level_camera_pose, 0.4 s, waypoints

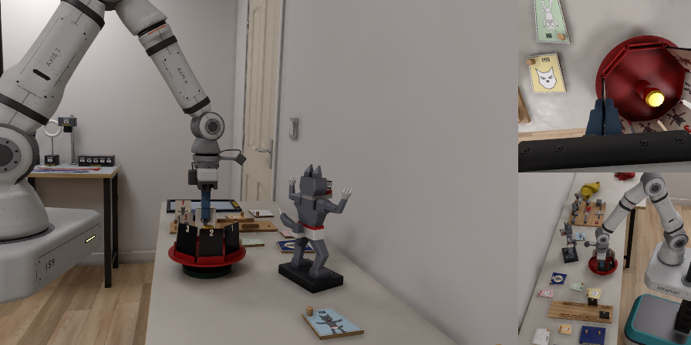R -128 233 910, 0 100 0, 23 0 -97, 2. Camera 351, 1 13 99, 100 -5 0
R468558478500600500523500403002

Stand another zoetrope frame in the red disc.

R468561478500600500524500403000
